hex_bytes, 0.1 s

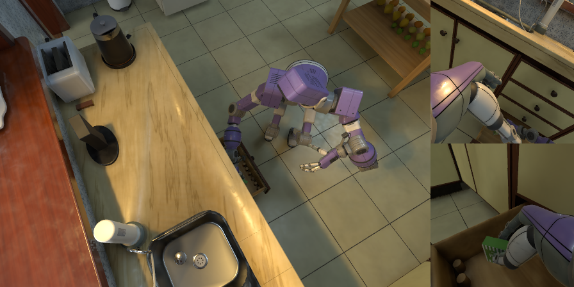R 143 1672 422, 55 81 -22, -38 0 -93, 15, tips 15 29 125, 21 59 126, 5 59 125, -13 58 121. L 410 1149 414, -72 56 40, 44 -7 89, 96, tips 15 12 123, 21 -106 124, 4 -106 125, -13 -107 122. Camera 1794, -2 92 39, 100 3 0

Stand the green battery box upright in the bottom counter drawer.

7897FB894800800800FF6800800800800800800800800800800800800800800800800800800000800800800800800800800800800800800800
